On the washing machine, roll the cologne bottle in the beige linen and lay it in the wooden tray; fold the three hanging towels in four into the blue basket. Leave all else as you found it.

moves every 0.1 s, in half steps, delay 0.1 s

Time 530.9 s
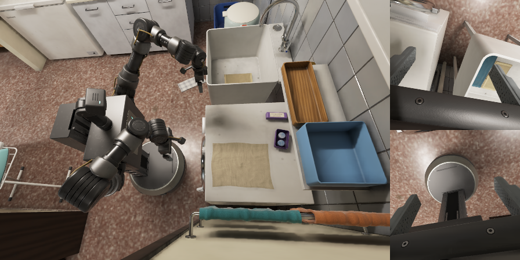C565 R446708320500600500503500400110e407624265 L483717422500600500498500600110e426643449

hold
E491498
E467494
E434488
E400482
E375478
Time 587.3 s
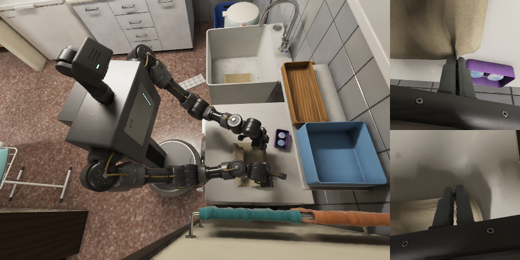C565 R569745288548588502503500400006e467712287 L568745329546588484533500594002e480716378

R451448500501500492500 L456450504499500494500
R447454501501500492500 L450454503499500494500
R441464500501500494500 L443464502497500494500
R439472500499500494500 L438472503497500494500
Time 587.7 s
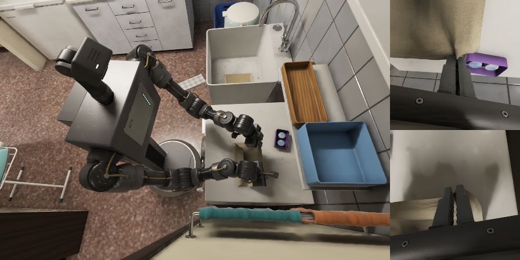C565 R559736289552585502503501400006e461719284 L559736329549585483533500594002e477720382

R435482501499500492500 L436480503499500492500
R433488501500500490500 L433488501498500490500
R433494501500500490500 L436494503498500490500
R435496501500500490500 L436498503496500490500
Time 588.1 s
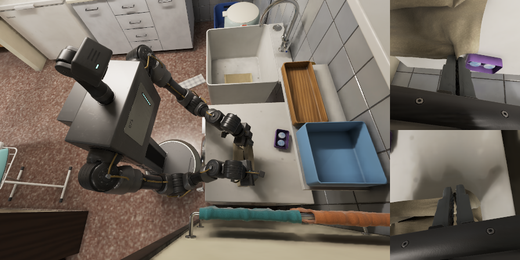C565 R547732289557582502503501400006e452725278 L547732330554582481533500594002e473724390

R437504501498500490500 L438504503496500490500
R437514501500500490500 L438514503496500490500
R441524500500500490500 L441524502496500490500
R445530501500498490500 L445530501496500490500
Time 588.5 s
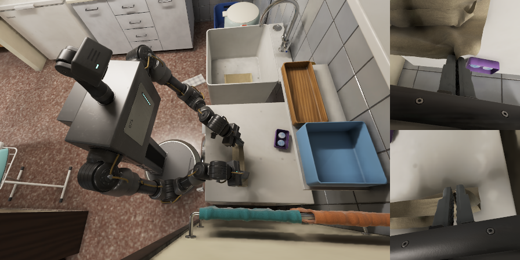C565 R535733289563578502503500400006e441732271 L535733330560577479533500594002e472727402

R451534500500500490500 L452536502497500492500
R458538501500500490500 L458538501499500492500
R465540500499500492500 L466540502499502494500
R471540499499500494500 L472540503499502494500
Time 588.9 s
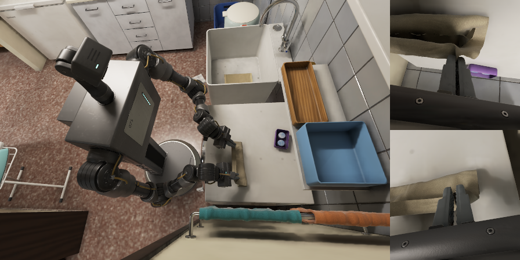C565 R526740290568573502503501400006e427736268 L526740330564573478533500595002e477723414

R479536497499500496500 L478538502497500496500
R486532500499500496500e458512530 L486534502
R490528500e465508530 L490530502500500498500
R492526499500500498500e470506524 L492528501
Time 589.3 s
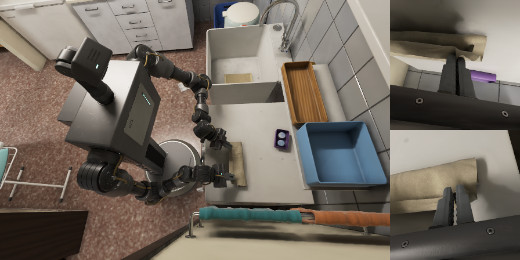C565 R522747290570571502503500400006e417739270 L522746330566571477533500594002e484717420

R493520497e478504514 L494520501
R496516499 L494516501500500500500
L498508500
hold
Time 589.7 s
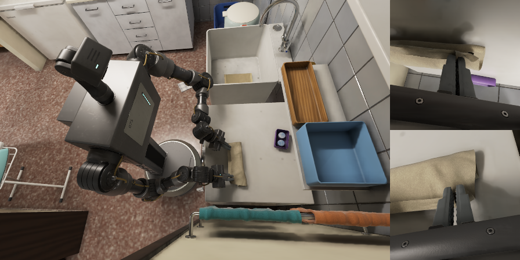C565 R521750290570571502503500400006e413740274 L521750331567571476533500594002e486714421

hold
R500500498
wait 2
R500502498500500500505 L498500502500500500510
R500502498500500500517 L498502502500500500521
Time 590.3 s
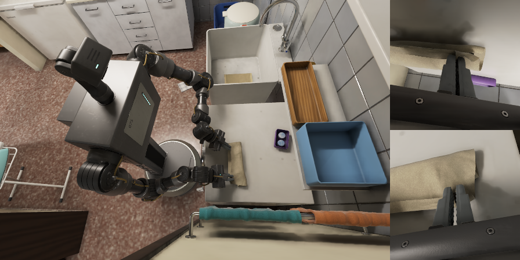C565 R521750290570571502503500400006e412740274 L521750330567571476533500594002e486714421

R497502496 L499502504
R497502496500500498521 L498502502500500500516
R497502494 L497502505
R497502496 L495502505500500500505
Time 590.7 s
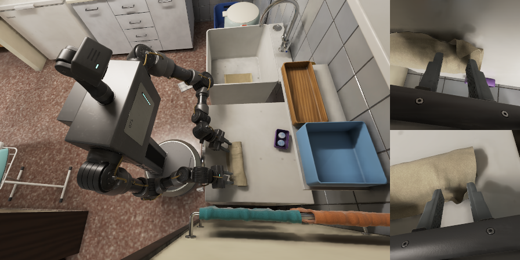C565 R520751289571571502503500400035e411740275 L520751331567571476533500594035e487714421

R493500497 L493500505
R491498497500500500503 L489496504500500500505
R487494496 L484492503
R485490496 L482490503500500500505
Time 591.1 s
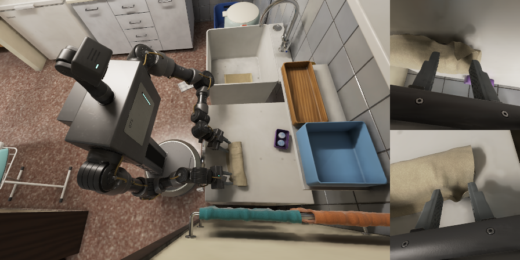C565 R519751288571570502503500400038e410740276 L519751332567571476533500594045e488713422

R483488497 L484490503
R481486497 L489486504500500500509
R479484497500500502500 L493484505
R479480494498502502500 L497480509500502500509
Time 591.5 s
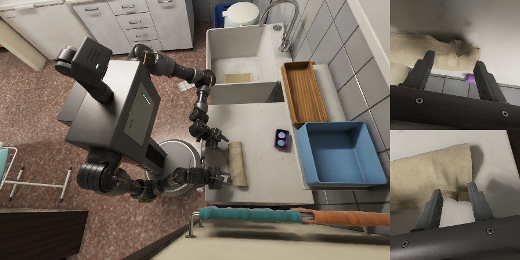C565 R516749288571570502503500400038e408740272 L516748333567571476533500594059e490710422

R476474492499502504500 L501476508500506498500
R474474488499502506500 L504472510500508498509
R470472489501504508500e562446364 L504468510499510496500
R470470489501504508500e558440378 L502468514500510498509
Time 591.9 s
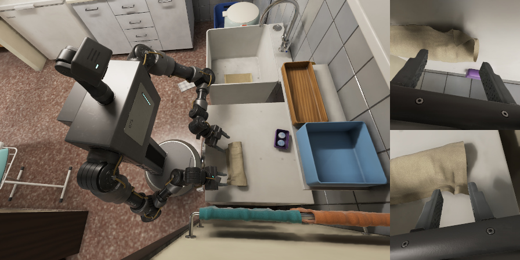C565 R511744286569572501502500400038e415736252 L516744334566570474537500593077e489710425

R470470489499504508500e544450413 L502470512500510498500
R472474493501504508500e526468453 L504474510500510498509
R479480494501504506500e514482473 L503480508499508496500
R487486496501502504500 L503486506
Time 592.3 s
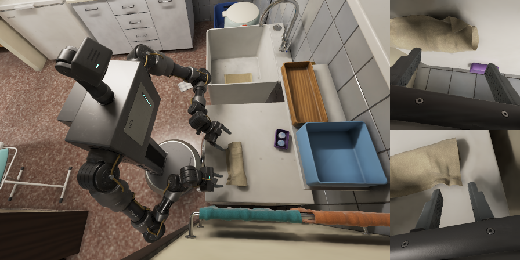C565 R506739284565576499498500400038e424726233 L517738336565569469543500590095e483715429

hold
hold
R500500500
hold
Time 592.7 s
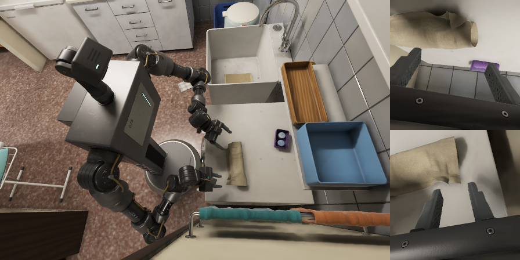C565 R505738283564577499498500400038e425725231 L517737337566568468544500590095e482715430

hold
L502498498500502500500
L508496490499506496500
L518490473498512488500
L531482454501520480500
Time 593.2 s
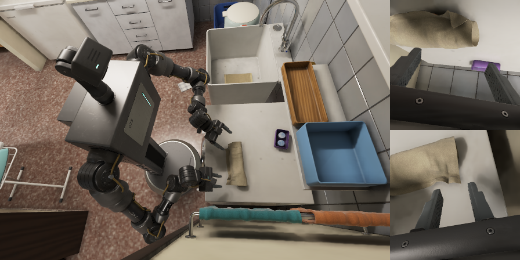C565 R505738283564577499498500400038e424725231 L517737336566568467545499589095e481717430

R500500500 L541478434502530475500e537472479
L544480415503540473500e532476472
L541484406506548475500e540466471
L532490403508556478500e549454465
